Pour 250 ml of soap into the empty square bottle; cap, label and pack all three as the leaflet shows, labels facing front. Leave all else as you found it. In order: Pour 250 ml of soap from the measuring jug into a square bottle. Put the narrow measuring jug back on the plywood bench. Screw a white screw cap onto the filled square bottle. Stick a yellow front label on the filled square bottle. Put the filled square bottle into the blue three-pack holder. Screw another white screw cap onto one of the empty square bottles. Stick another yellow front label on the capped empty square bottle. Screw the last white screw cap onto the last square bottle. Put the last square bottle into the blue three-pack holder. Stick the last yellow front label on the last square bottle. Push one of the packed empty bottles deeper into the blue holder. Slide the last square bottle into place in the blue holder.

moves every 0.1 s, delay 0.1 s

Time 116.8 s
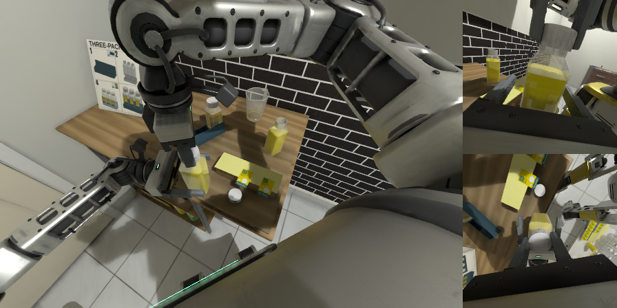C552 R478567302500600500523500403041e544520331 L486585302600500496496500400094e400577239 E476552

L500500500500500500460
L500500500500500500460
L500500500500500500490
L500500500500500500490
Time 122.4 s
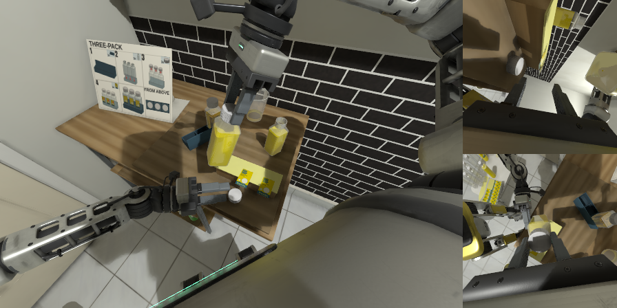C552 R503550315465593489453492588041e593516318 L501604297595522520517405525024e395566244 E476552

R529497496518452518500 L518508506
R529497495518454517500 L511504505
R529498495518455516500 L504501502
R529498494517456516500
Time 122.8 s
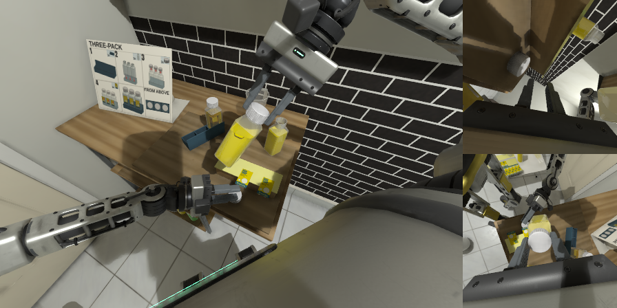C552 R514549313452586484418462542041e606523307 L506606298595524520517407534024e398566249 E476552

R529498494517456516500 L500500500
R530498494517456516500
R532499493518454517500
R528499494515460515500
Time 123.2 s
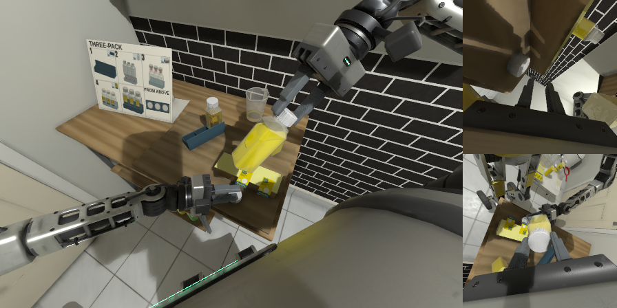C552 R529548310446578469429438467041e617526291 L506606298595524520517407533024e398566249 E476552

R516499497509477509500
hold
hold
hold
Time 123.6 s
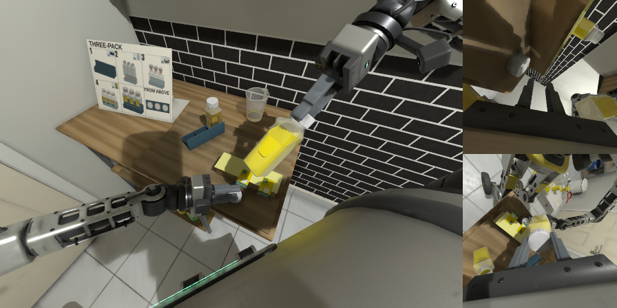C552 R533548310447577465442437449041e618526288 L506606298595524520517407533024e398566249 E476552

R499499500499500501500
hold
R500499500 L501500502
L505500508
